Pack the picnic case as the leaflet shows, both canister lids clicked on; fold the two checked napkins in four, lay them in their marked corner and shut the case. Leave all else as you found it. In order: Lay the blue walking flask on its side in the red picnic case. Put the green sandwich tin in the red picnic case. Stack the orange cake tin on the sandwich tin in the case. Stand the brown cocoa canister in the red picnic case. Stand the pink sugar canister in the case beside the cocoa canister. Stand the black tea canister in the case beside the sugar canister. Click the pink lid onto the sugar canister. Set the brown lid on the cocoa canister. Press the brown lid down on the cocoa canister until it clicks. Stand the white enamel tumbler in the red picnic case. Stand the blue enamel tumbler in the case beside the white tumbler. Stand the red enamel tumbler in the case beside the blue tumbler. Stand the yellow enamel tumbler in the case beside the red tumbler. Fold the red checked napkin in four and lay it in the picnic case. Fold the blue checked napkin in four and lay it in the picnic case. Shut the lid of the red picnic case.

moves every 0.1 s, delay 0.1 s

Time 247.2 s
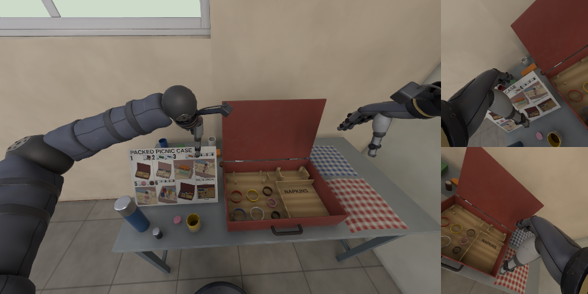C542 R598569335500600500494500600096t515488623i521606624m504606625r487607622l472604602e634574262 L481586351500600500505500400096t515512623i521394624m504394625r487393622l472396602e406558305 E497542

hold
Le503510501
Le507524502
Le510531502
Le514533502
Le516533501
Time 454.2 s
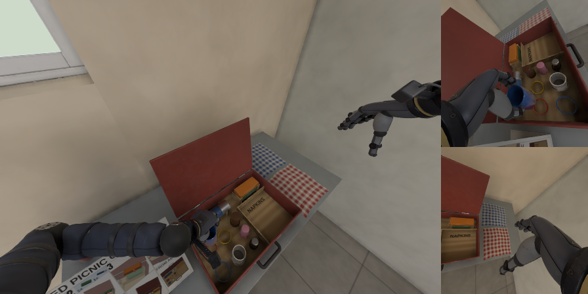C542 R598568335500600500494500600096t515488623i521606624m504606625r487607622l472604602e634574262 L492657296499600499450499413048t515485624i525422625m505422626r490457556l478458551e400612275 E497542

L521542470501489499500e529535476
L518540471501485499500e530532474
L514537473501482500500e530529472
L510530479500484500500
L505522488500489500500
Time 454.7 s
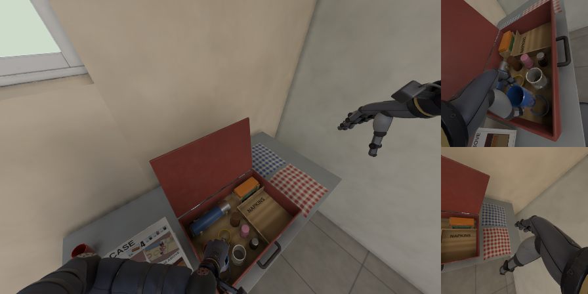C542 R598568335500600500494500600096t515488623i521606624m504606625r487607622l472604602e633574262 L502679281500600500474500403048t515485624i525422625m505422626r490457556l478458551e415629261 E497542

L501513496500494500500
L500505499
hold
hold
hold
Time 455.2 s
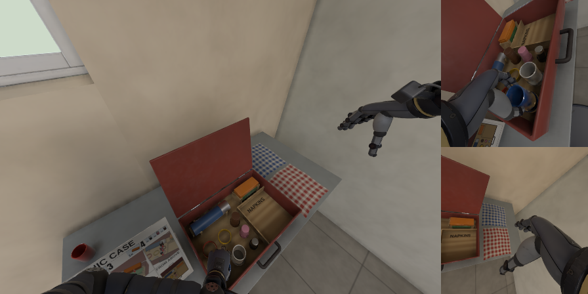C542 R598568335500600500494500600096t515488623i521606624m504606625r487607622l472604602e634574262 L503683279500600500482500402048t515485624i525422625m505422626r490457556l478458551e417630258 E497542

L500500500500500501500
L499503500500500503500i498510498m501509497
L499505499501500503500
L500505499
L500505500
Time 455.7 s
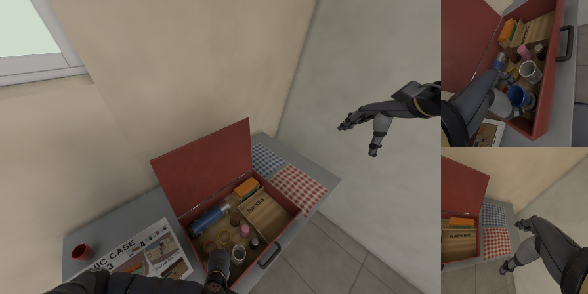C542 R598568335500600500494500600096t515488623i521606624m504606625r487607622l472604602e633574262 L503685279497600501482500402048t515485624i525423625m506422625r490457556l478458551e419631258 E497542

L500505500
L500505500
L500505500
L500505500
L500505500
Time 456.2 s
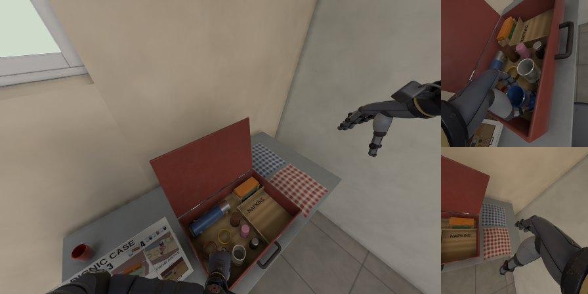C542 R598568335500600500494500600096t515488623i521606624m504606625r487607622l472604602e633574262 L503688279497600501482500402048t515485624i525423625m506422625r490457556l478458551e419631257 E497542

L500505500
L500506500
L500504499
hold
L499501499
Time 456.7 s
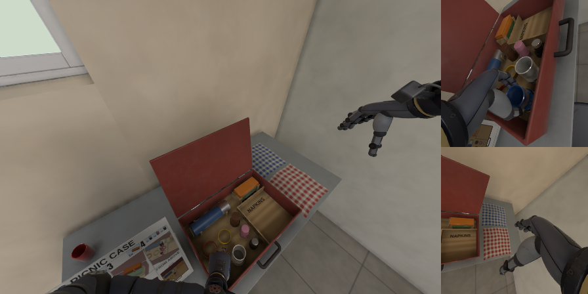C542 R598568335500600500494500600096t515488623i521606624m504606625r487607622l472604602e633574262 L503690279497600501482500402048t515485624i525423625m506422625r490457556l478458551e419631257 E497542

hold
hold
L500501500t501490499i499505500m500505499
Lt501500500i500501500m500501500
Lt500502500i500499500m500499500
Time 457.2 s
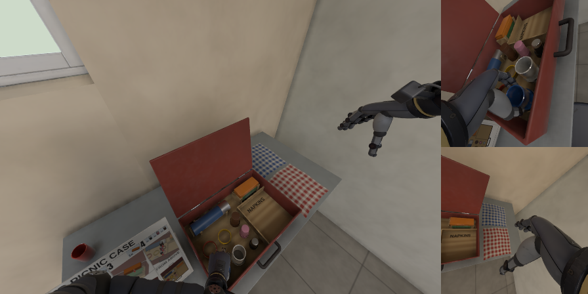C542 R598568335500600500494500600096t515488623i521606624m504606625r487607622l472604602e633574262 L503690279497600501482500402049t515486624i525422625m506422625r490457556l478458551e419631257 E497542

Lt500503500i500497500m500497500
Lt500503500i500496500m500496500
Lt500507500i500492500m500492500r500501502l500501501
Lt500505500i499494500m500494500r500502504l501502505
Lr500501503l500501503
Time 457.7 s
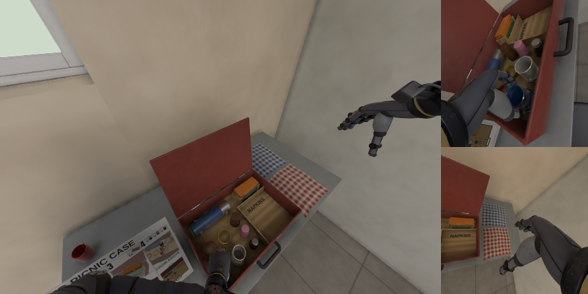C542 R598568335500600500494500600096t515488623i521606624m504606625r487607622l472604602e633574262 L503690279497600501482500402064t515493625i524414625m506414626r490458558l478459553e419631257 E497542

Lr500501506l501502503
Ll501502503
Lr500501505
Lr500500502l500500502
Lr500500502
Ll500500501
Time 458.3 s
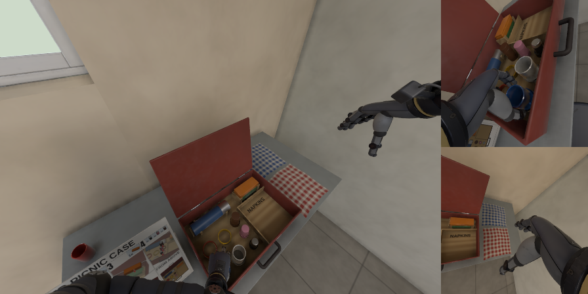C542 R598568335500600500494500600096t515488623i521606624m504606625r487607622l472604602e633574262 L503690279497600501482500402065t515493624i524413625m506413626r490460565l479461558e419631257 E497542

Ll500500501
L500493500t500504500i500496500m501496500l500500501
L500481501e498497507
L496471508500504500500e492492515
L490464519499509499500m500499500e480484522
L484462528499513499500e470475526
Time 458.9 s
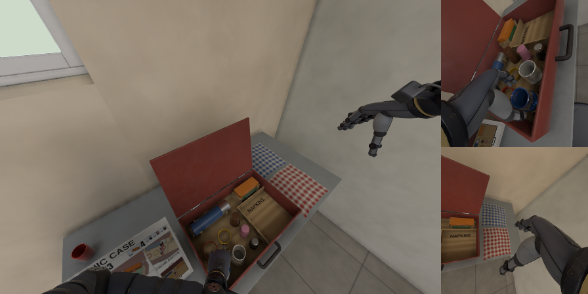C542 R598568335500600500494500600096t515488623i521606624m504606625r487607622l472604602e633574262 L502681282497600501478500403073t515497624i524410625m507409626r490460566l478461559e414628263 E497542

L479464532498516498500e463467527
L473465530497515498500e458461523
L468463524496512498500
L466462519495509498500
L464462517495507498500
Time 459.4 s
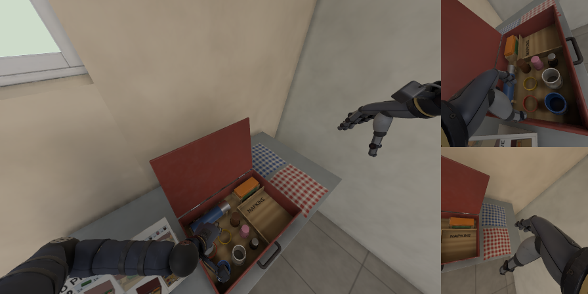C542 R598568334500600500494500600096t515488623i521606624m504606625r487607622l472604602e634574262 L488661296501600496454497411073t515497624i524410625m507409626r490460566l478461559e393607272 E497542

L464463517495507499500
L463463517494506499500
L462465516494505499500
L459467514495504499500e469453482
L456471511
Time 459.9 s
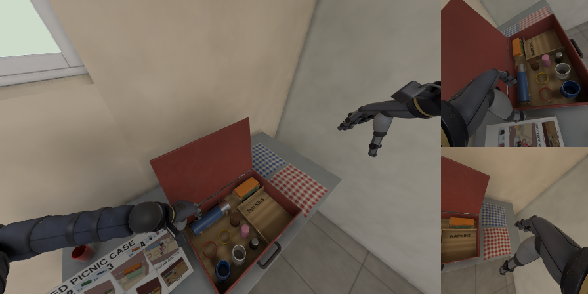C542 R598568335500600500494500600096t515488623i521606624m504606625r487607622l472604602e634574262 L470643304502599487445490417073t515497624i524410625m507409626r490460566l478461559e377588269 E497542

L453476508498498500500
L450483505499495501500
L447488504501492501500
L446493502502490502500
L446498499503489503500
